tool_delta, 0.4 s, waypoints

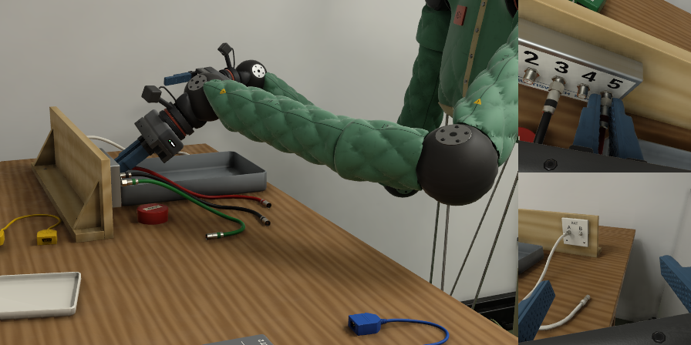R -187 316 1986, -80 7 -60, -59 -27 76, 110. L -256 370 1437, -78 59 -20, -37 -17 91, 11. Camera 452, 0 25 97, 100 0 0

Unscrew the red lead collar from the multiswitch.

R499501501 L497500499456500439490
